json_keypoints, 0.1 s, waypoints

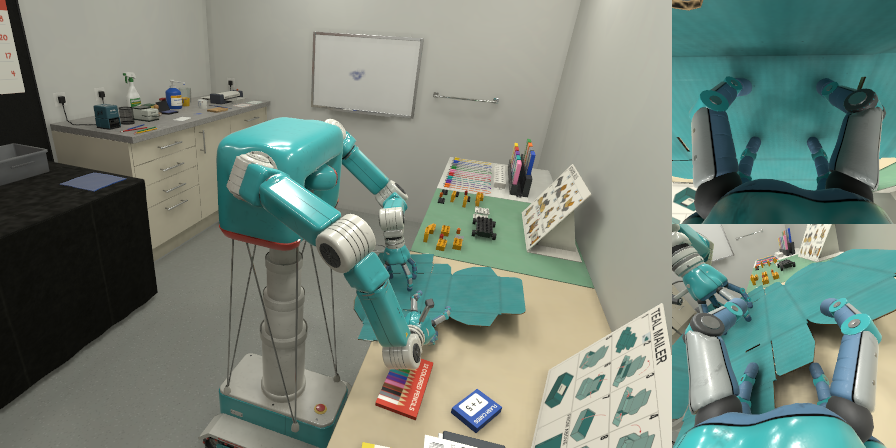R 499 -169 843, 14 98 -13, 51 -18 -84, 100, tips 0 -57 123, 56 0 123, 0 56 123, -57 0 123. L 389 34 799, 23 0 -97, -69 71 -17, 90, tips 0 52 123, 52 0 123, 0 -52 123, -52 0 123. Base. Camera 544 -1134 1511, -28 87 -41, 94 33 5
{"right": {"points": [482.3, -287.1, 858.2, 468.5, -158.3, 893.3, 529.3, -180.2, 792.1], "thumb": [0.0, -57.0, 123.4], "index": [56.5, 0.0, 123.5], "middle": [0.0, 56.4, 123.1], "ring": [-56.6, 0.0, 123.5]}, "left": {"points": [361.2, 34.7, 915.3, 351.4, 73.2, 789.3, 427.1, -4.8, 807.8], "thumb": [0.0, 51.9, 122.5], "index": [51.7, 0.0, 123.4], "middle": [0.0, -51.7, 123.3], "ring": [-51.6, 0.0, 122.9]}, "base": [0.0, 0.0, 0.000]}

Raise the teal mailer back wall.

{"right": {"points": [478.6, -270.1, 858.9, 467.4, -140.9, 893.2, 527.9, -164.6, 792.3], "thumb": [0.0, -57.2, 123.4], "index": [56.8, 0.0, 123.5], "middle": [0.0, 56.8, 123.4], "ring": [-57.0, 0.0, 123.4]}, "left": {"points": [363.4, 33.2, 909.8, 353.0, 73.4, 784.6, 428.8, -3.8, 801.4], "index": [51.9, 0.0, 124.5], "middle": [0.0, -50.9, 122.9], "ring": [-51.4, 0.0, 123.4]}}
